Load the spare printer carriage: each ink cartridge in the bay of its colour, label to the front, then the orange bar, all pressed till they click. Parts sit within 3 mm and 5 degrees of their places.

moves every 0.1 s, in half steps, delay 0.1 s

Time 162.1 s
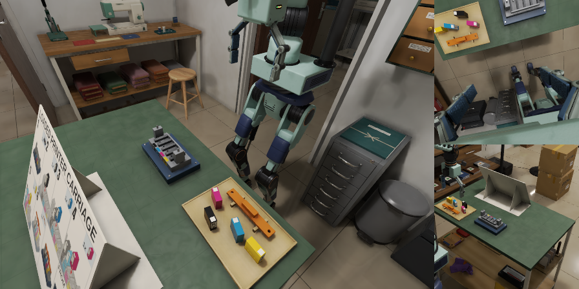C540 R526553389500600501438500579138e565449460

hold
B505503500
B516509500
B528515500
B533518500
B528515500
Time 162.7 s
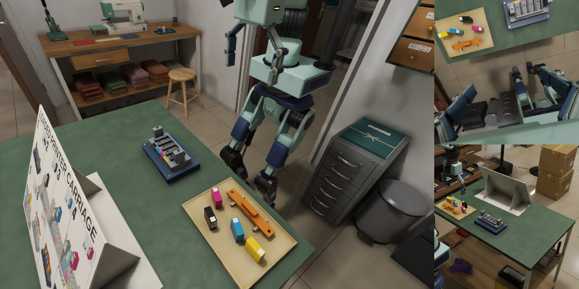C540 R522553380500600501438500579138e562449454

B514508500
hold
hold
hold
hold
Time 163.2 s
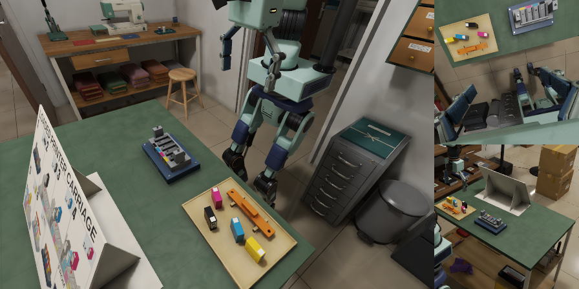C540 R520553375500600501438500579138e559449446

hold
hold
R494508485500502500460
R487520468500504500460
R478536443500506500460
R470548423500510500460
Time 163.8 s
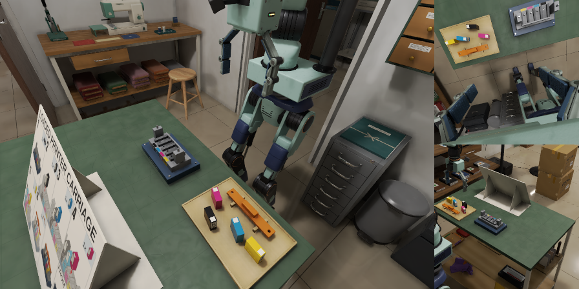C540 R519555371500600501439500579131e558450442

R466558412500512500460
R465562409499510502460
R466564412496510502471
R466568415496512502500
R468572419497512500500
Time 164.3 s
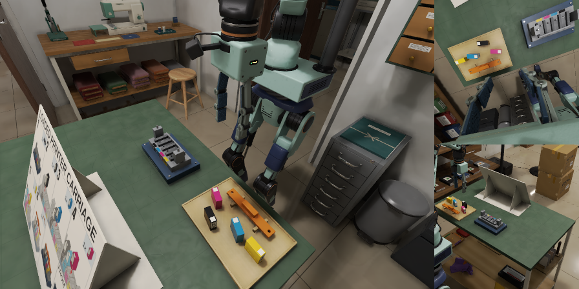C540 R510570349501600501447499585061e550462417

R470576420497510500500
R471582426497510500500
R476586432496512502500
R479592444496510502500
R484590458497508500500
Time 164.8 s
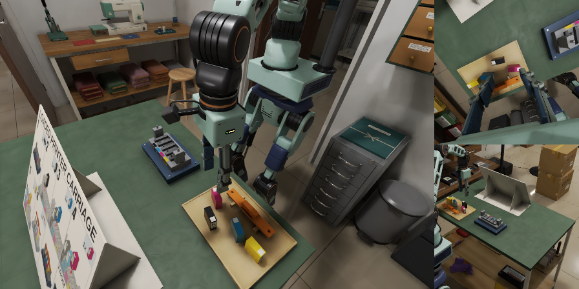C540 R502592328501600501457499590061e542483396

R491572476
R496548489
R498522496498500503500
hold
hold
